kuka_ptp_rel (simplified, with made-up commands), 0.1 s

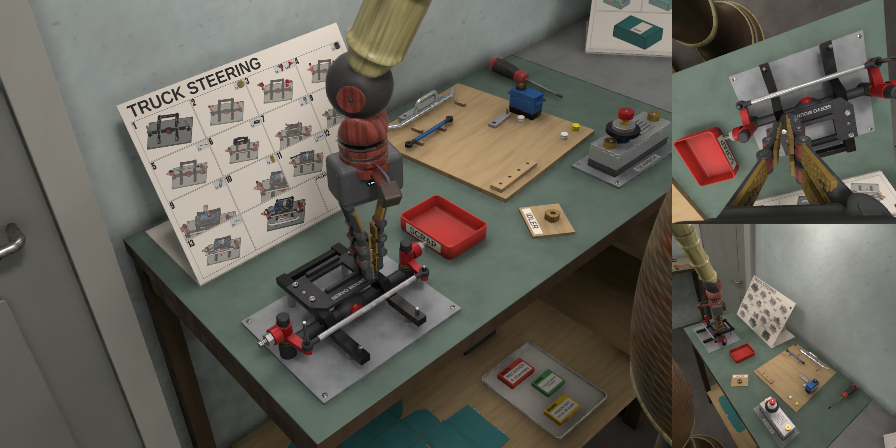R joints -39 26 41 88 0 25 50, 445 341 957, 0 -1 -100, 18 98 -1, 8. Torso joints 415. Base. Camera -200 773 1621, 68 -40 -61, -55 -83 -7

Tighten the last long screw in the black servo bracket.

PTP_REL {A1 0.12, A2 -0.04, A3 0.01, A4 0.07, A5 0.43, A6 -0.05, A7 -5.89}
GRIP(13.1)
